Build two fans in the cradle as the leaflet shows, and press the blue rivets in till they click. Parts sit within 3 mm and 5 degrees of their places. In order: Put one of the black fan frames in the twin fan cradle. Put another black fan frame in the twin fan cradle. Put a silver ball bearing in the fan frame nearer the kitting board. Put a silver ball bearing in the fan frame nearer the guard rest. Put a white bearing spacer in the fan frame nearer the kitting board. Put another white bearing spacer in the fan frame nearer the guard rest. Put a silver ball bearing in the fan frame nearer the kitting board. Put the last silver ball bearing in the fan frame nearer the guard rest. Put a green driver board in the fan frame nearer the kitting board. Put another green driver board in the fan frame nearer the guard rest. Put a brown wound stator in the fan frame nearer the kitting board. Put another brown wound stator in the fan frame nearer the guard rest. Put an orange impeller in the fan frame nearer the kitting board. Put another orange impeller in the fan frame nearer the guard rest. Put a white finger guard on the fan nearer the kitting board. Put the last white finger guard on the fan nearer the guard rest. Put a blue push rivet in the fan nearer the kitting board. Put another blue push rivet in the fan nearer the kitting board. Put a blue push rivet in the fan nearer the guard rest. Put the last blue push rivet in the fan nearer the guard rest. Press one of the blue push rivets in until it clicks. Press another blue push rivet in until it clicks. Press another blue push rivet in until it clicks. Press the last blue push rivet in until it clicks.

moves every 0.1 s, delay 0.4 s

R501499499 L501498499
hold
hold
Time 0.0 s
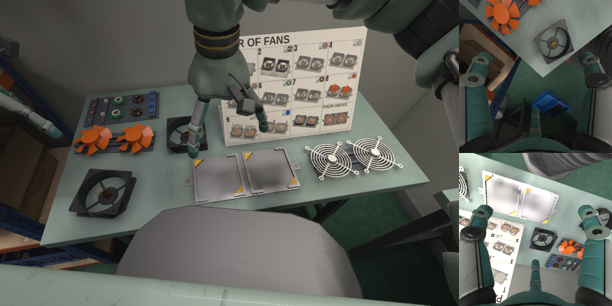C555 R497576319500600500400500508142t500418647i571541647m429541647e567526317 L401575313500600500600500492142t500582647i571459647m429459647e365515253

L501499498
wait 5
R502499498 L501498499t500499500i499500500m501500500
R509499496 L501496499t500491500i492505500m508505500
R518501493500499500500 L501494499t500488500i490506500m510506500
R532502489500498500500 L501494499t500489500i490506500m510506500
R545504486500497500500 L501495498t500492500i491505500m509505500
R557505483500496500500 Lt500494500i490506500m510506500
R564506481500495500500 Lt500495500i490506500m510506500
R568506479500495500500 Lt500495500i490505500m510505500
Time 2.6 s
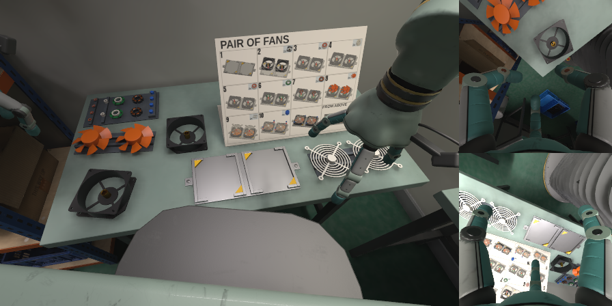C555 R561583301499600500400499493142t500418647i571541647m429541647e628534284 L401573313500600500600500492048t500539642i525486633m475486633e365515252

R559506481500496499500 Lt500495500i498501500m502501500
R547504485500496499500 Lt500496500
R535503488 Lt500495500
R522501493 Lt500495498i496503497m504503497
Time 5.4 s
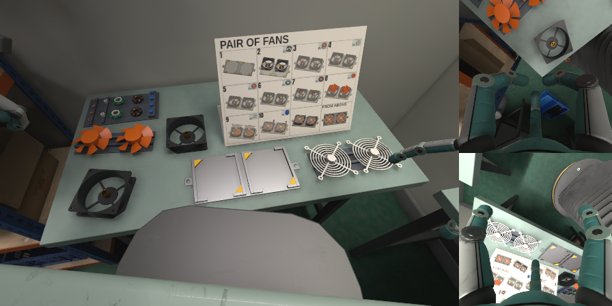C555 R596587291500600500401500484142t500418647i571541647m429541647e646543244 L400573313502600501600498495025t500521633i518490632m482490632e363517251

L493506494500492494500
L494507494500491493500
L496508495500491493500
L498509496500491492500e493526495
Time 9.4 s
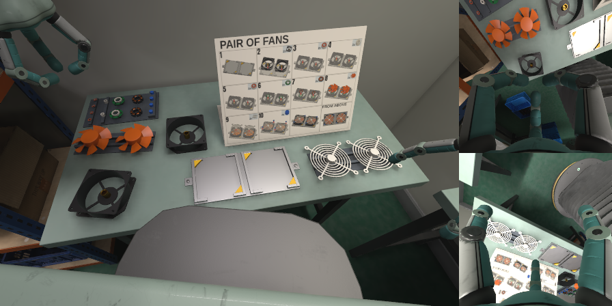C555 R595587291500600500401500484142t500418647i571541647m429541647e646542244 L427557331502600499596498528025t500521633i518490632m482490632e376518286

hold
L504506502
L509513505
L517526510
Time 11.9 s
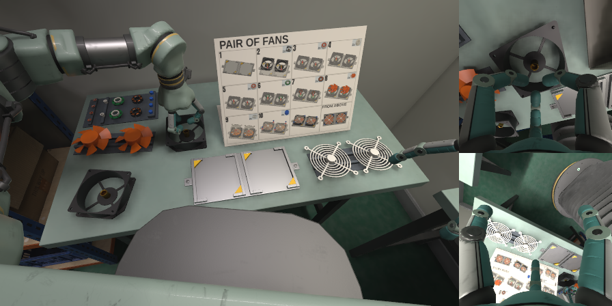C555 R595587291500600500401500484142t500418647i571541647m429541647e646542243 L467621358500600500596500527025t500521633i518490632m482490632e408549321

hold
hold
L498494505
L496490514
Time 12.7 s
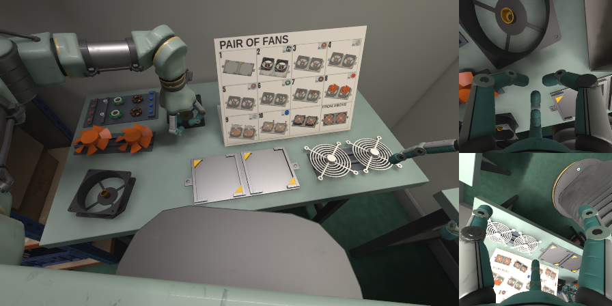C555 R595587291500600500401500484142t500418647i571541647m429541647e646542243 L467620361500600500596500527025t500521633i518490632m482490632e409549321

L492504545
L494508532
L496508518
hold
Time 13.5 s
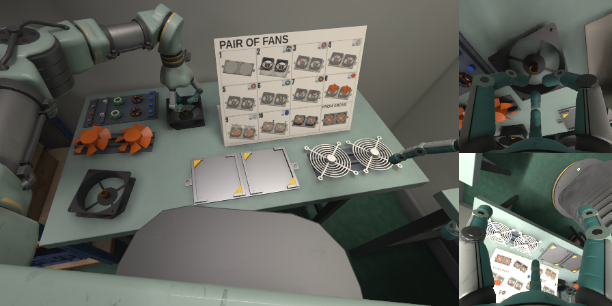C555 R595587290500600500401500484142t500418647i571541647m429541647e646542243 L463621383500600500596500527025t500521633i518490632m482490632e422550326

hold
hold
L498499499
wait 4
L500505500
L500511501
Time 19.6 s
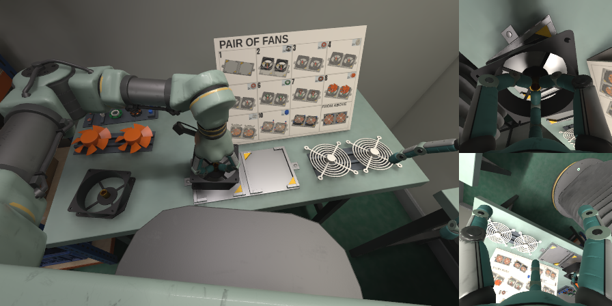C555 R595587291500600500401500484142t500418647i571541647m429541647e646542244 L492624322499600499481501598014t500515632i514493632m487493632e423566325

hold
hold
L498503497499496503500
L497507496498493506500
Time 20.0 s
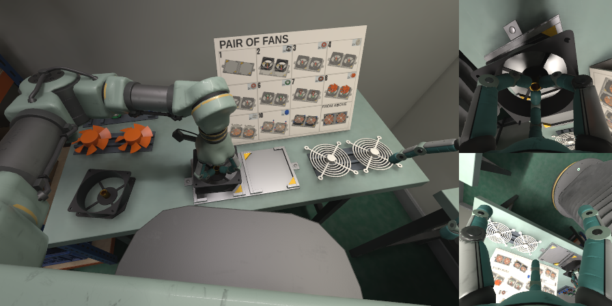C555 R595587291500600500401500484142t500418647i571541647m429541647e646542244 L493625322500600500476500597014t500515632i514493632m487493632e422567324

L497510496498493506500
L498510497
L499507499
hold
L500501501
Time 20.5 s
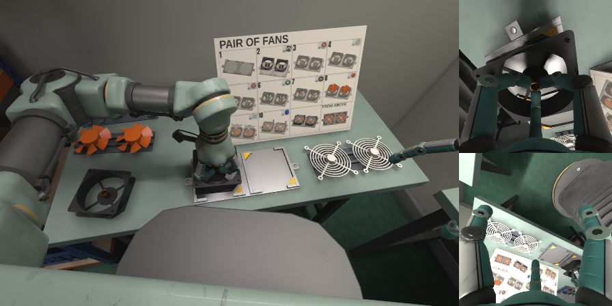C555 R595587291500600500401500484142t500418647i571541647m429541647e646542244 L492627322496600498472501596014t500515632i514493632m487493632e424567325

L501500502
L502500503
L502500502501500499500
L501501501503500498500
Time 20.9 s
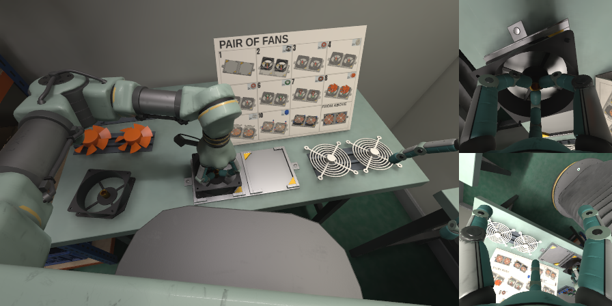C555 R595587291500600500401500484142t500418647i571541647m429541647e646542244 L492629321494600497469501595014t500515632i514493632m487493632e425568325

L499502499504500497500
L498503498505500496500
L497504497505500497500
hold
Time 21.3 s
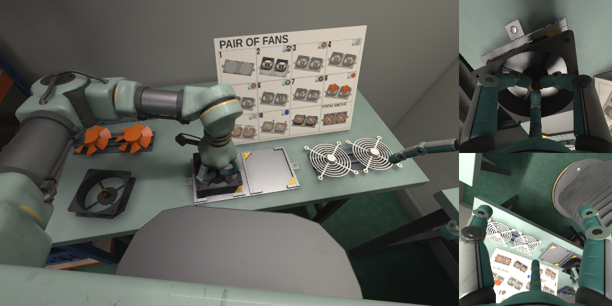C555 R595587291500600500401500484142t500418647i571541647m429541647e646542244 L493629322494600498469501595014t500515632i514493632m487493632e425569325

L498501498502500499500
hold
hold
Li498500499m501501499
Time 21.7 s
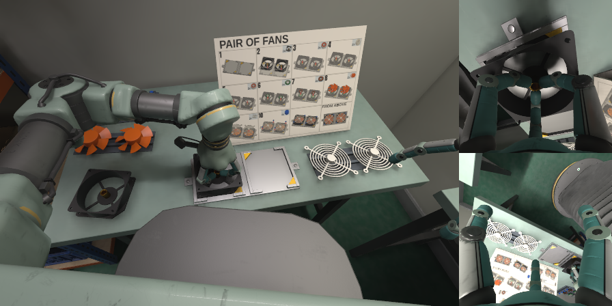C555 R595587291500600500401500484142t500418647i571541647m429541647e646542244 L492631322498600503469497595014t500515632i514493632m487493632e424570324

Lt500499500i499500500m500501500
Lt500501500i501500500m499500500
Lt500503500i502499500m498499500
L499500499i503499500
Li502499500m498499500
Lt500502500i501499500m499499500
L499499499
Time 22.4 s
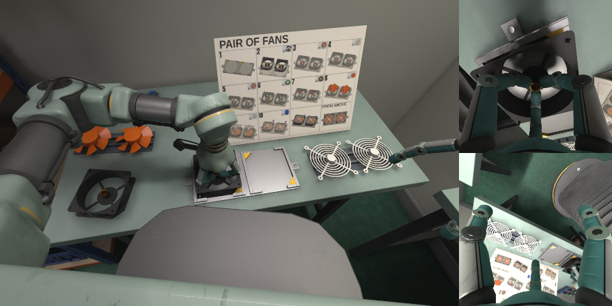C555 R595587291500600500401500484142t500418647i571541647m429541647e646542244 L492631322498600503469496595016t500516633i514492632m486493632e423570324

Lt500501500
hold
Lm499499501
hold
hold
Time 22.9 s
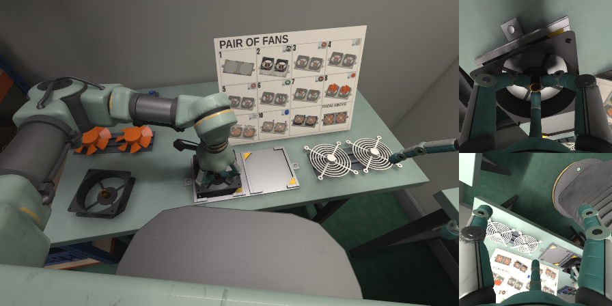C555 R595587291500600500401500484142t500418647i571541647m429541647e646542244 L492631322498600503469496595021t500519632i516491632m484491632e423571324

L499490499500502500500t500501500i501499500m498499500
L498480499500504500500
L491466500500507500500
L481458501499509500500t500501500
L462464502499511500500
L444476501499513500500
L431489497499514500500
L425495491499514500500
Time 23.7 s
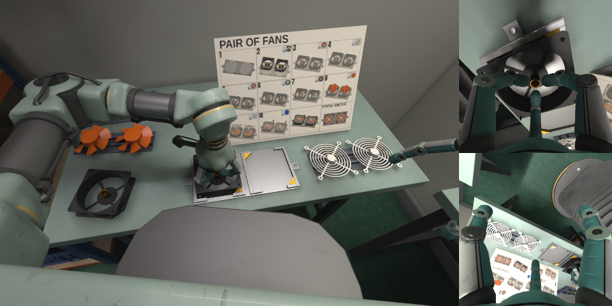C555 R595587291500600500401500484142t500418647i571541647m429541647e645542244 L490624322498600503475496597024t500520632i517490632m482490632e421565324

L424498486499514500500
L424498482499514500500
L424499480499515500500
L424499478499515500500
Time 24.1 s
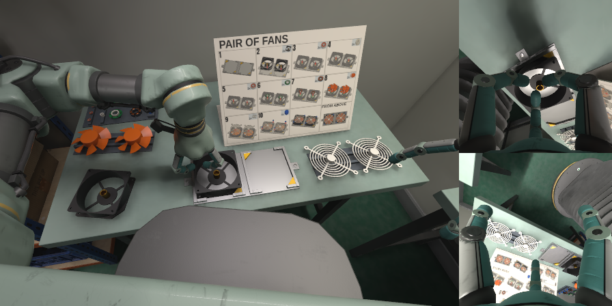C555 R595587291500600500401500484142t500418647i571541647m429541647e646542244 L476618322499600503486497599024t500520632i517490632m482490632e403559318

L424499478499515500500
L426499478499514500500
L429500479499513500500
L436501480499512500500
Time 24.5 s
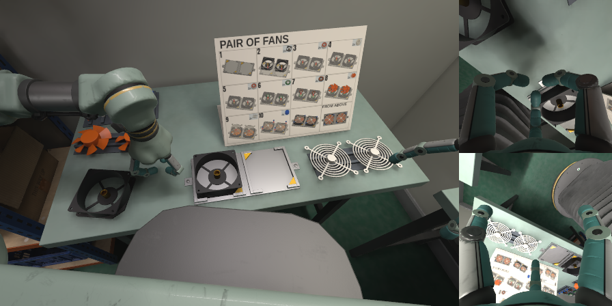C555 R595587291500600500401500484142t500418647i571541647m429541647e646542244 L453618318499600502501498600024t500520632i517490632m482490632e382555301

L450505485499510500500
L465509489499508500500
L480509493
hold
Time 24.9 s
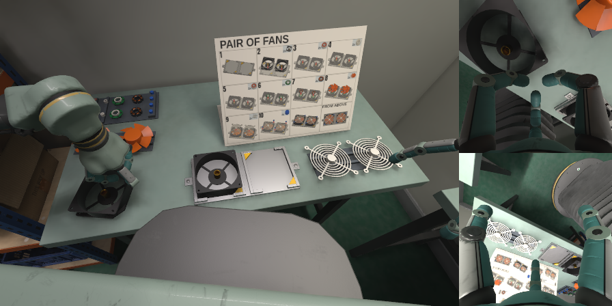C555 R596587291500600500401500484142t500418647i571541647m429541647e646542244 L431618311500600501516499599024t500520632i517490632m482490632e366553279

hold
L499499499500501501500
hold
hold
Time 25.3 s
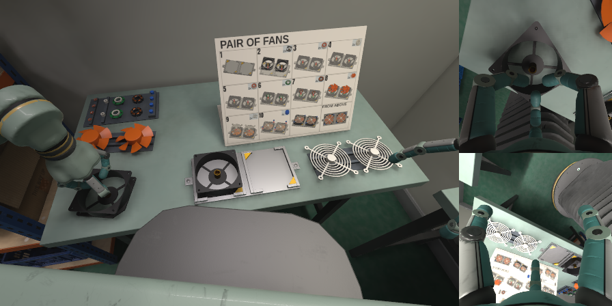C555 R596587291500600500401500484142t500418647i571541647m429541647e646542244 L420621308500600500524500597024t500520632i517490632m482490632e362553269

hold
hold
hold
L501499500
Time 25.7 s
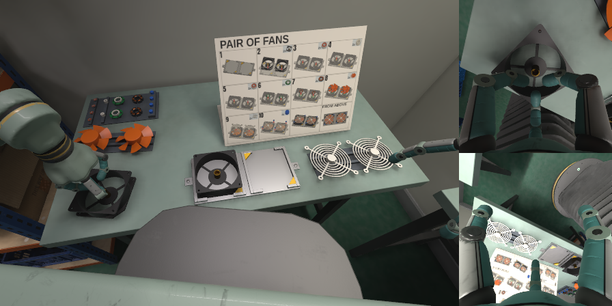C555 R595587291500600500401500484142t500418647i571541647m429541647e646542244 L419621308500600500525500597024t500520632i517490632m482490632e362553269

hold
hold
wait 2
L500505499
L499512499
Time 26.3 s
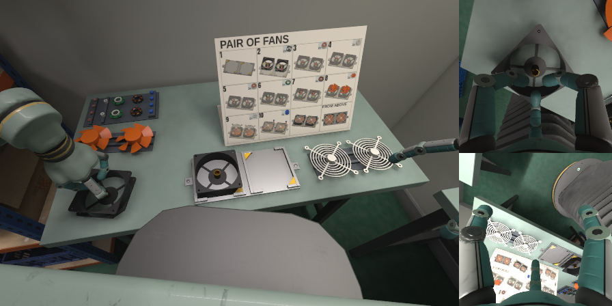C555 R596587291500600500401500484142t500418647i571541647m429541647e646542244 L419621308499600500525500597024t500520632i517490632m482490632e362553269

L499519499
L499522499
L499522499
L500520499
L500516499
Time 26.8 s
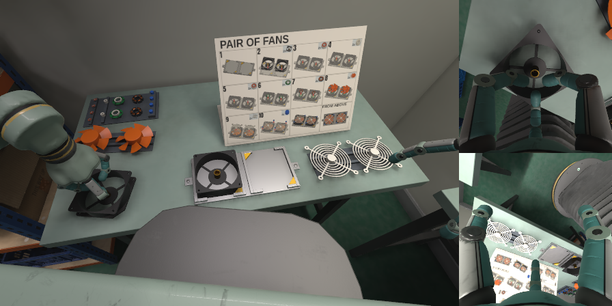C555 R596587291500600500401500484142t500418647i571541647m429541647e646542244 L419624308499600500525500597024t500520632i517490632m482490632e362553270

L500512499
L500507499
hold
hold
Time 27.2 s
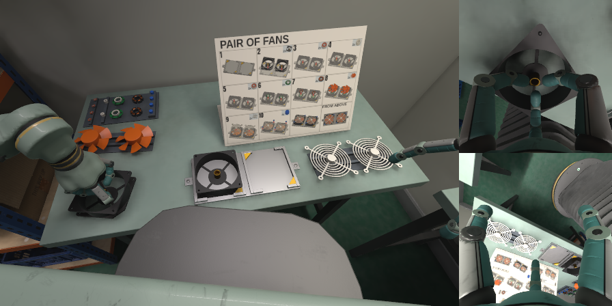C555 R596587291500600500401500484142t500418647i571541647m429541647e646542244 L419630308499600500525501597024t500520632i517490632m482490632e362556270

hold
hold
Lt500495500i496502500m504502500
hold
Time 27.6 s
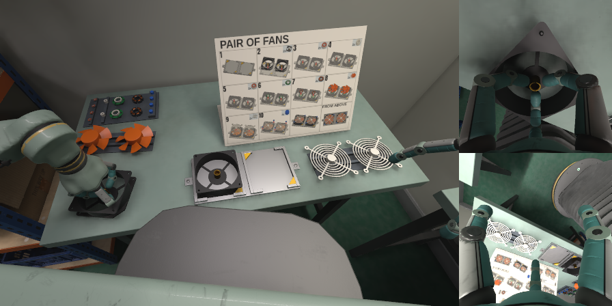C555 R596587291500600500401500484142t500418647i571541647m429541647e646542244 L419632308500600500525500597024t500520632i517490632m482490632e362556271

Lt500495500m504502500
Lt500496500i496502500m504502500
Lt500496500i499501500m504502500
Lt500501500m501500500
Lt500499498i497502498m503501498
Lm502501498
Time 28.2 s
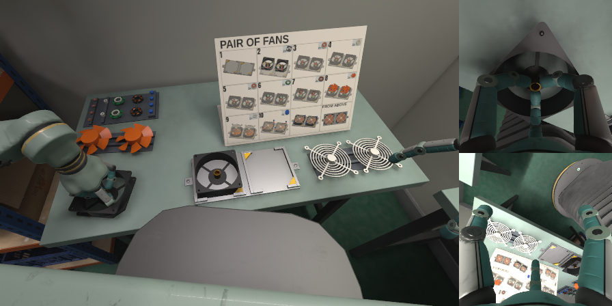C555 R596587291500600500401500484142t500418647i571541647m429541647e646542244 L419632308499600500525500597015t500515633i513492633m487492633e363556271

Li497501498
Lt500499499
hold
Li498501499
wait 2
L500497499
L500495499
L500487499
L500477499
L502463500500499499500
L508452503i498502498m502502498
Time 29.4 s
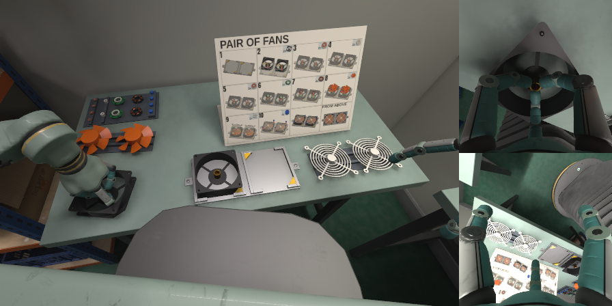C555 R596587291500600500401500484142t500418647i571541647m429541647e646542244 L419632308499600500525500597014t500515632i513492632m487493632e363556271

L524454510500498499500
L543464519500497500500e522491551
L558478526500497500500
L567488530500496501500
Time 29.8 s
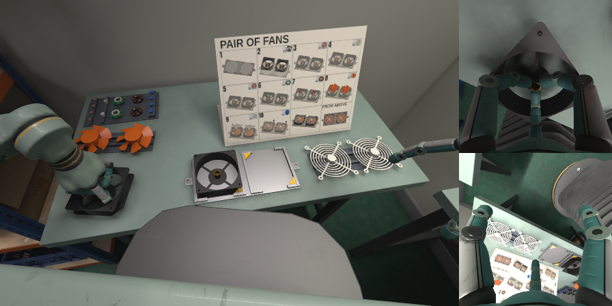C555 R596587291500600500401500484142t500418647i571541647m429541647e646542244 L419626308500600500525500597014t500515632i513492632m487493632e362554270

L570494529500496500500
L572497526500496500500
L573499522500496500500
L575499518500496500500
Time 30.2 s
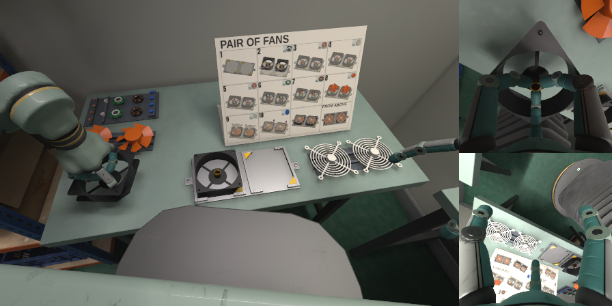C555 R596587291500600500401500484142t500418647i571541647m429541647e646542244 L434615315500600500522500598014t500515632i513493632m487493632e370551286

L576499514501495500500
L577499511501495499500
L577499507501495499500
L577498505500496499500
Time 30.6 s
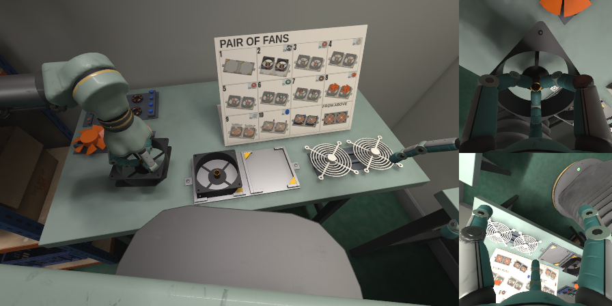C555 R595587291500600500401500484142t500418647i571541647m429541647e646542244 L453614322500600500518501598014t500516632i513493632m487493632e388553307

L577498503500496499500
L577498503500496500500
L576499502500496500500
L576499502501496500500
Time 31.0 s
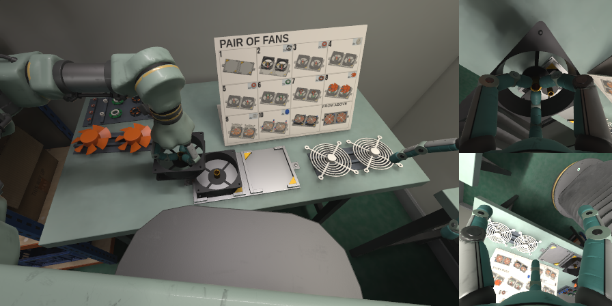C555 R595587291500600500401500484142t500418647i571541647m429541647e646542244 L476614326500600500513500599014t500516632i513493632m487493632e409555321

L576501502501496499500
L574504502501496499500
L567512502500496499500
L556521501500496499500
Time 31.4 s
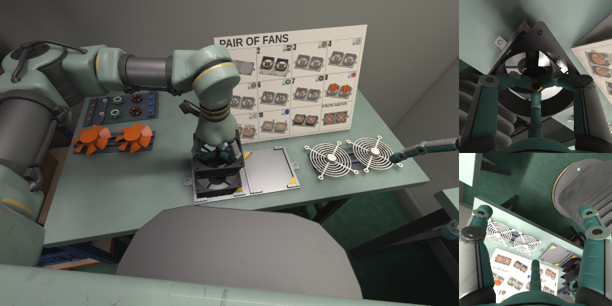C555 R595587291500600500401500484142t500418647i571541647m429541647e646542244 L500614327499600499509501600014t500516632i513493632m487493632e433556328

L537526500
L520526500501497499500
L507518500
hold
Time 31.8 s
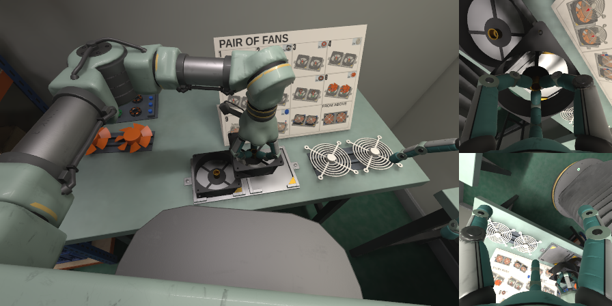C555 R595587291500600500401500484142t500418647i571541647m429541647e645541244 L524617329499600500504501600014t500516632i513493632m487493632e454558329

hold
hold
hold
hold
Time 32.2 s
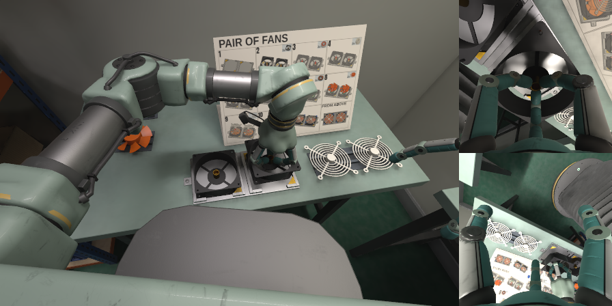C555 R595587291500600500401500484142t500418647i571541647m429541647e645541244 L529624329500600500501500600014t500516632i513493632m487493632e458563328

L499499499
hold
L498499499
hold
hold
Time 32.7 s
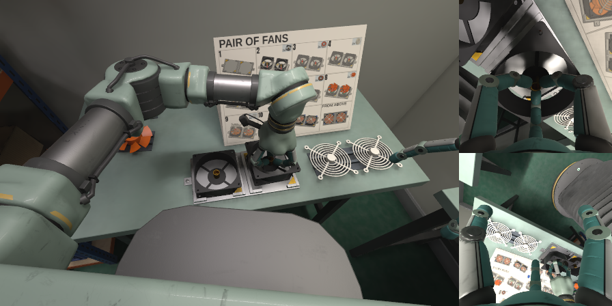C555 R595587291500600500401500484142t500418647i571541647m429541647e645541244 L529625329500600500501500600014t500516632i513493632m487493632e459563328

hold
L499503498504502499500
L500507498508503497500
L500510498508504497500
L499510498506502498500
L499507498503501499500
L498504498
